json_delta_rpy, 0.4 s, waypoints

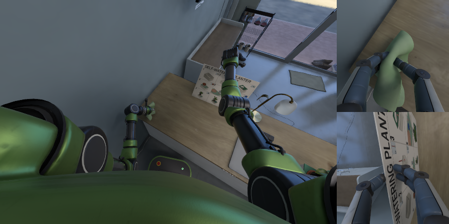R 825 -315 259, 4 -29 -96, -93 34 -14, 3, tips 0 -8 145, 12 9 147, -12 14 146. L 524 263 65, 56 10 -82, 9 -99 -6, 8, tips 0 8 143, 12 -14 149, -12 -21 144. Base. Head 11 62. Camera 97 13 885, 46 9 -88, 19 -98 0

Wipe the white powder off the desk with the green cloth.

{"right": {"position": {"x": -0.2, "y": 0.4, "z": -2.7}, "rotation": {"roll": -0.3, "pitch": -0.9, "yaw": -0.1}, "grip": 0.00, "thumb": {"thumb_x": 0.0, "thumb_y": 23.0, "thumb_z": -14.0}, "index": {"index_x": 0.0, "index_y": -9.1, "index_z": -3.0}, "middle": {"middle_x": 0.0, "middle_y": -18.0, "middle_z": -7.9}}, "left": {"position": {"x": 2.3, "y": 8.9, "z": -6.7}, "rotation": {"roll": 0.5, "pitch": -0.1, "yaw": 2.3}, "grip": 0.00, "thumb": {"thumb_x": 0.0, "thumb_y": -19.3, "thumb_z": -10.5}, "index": {"index_x": 0.0, "index_y": 26.1, "index_z": -11.9}, "middle": {"middle_x": 0.0, "middle_y": 7.3, "middle_z": -2.2}}}
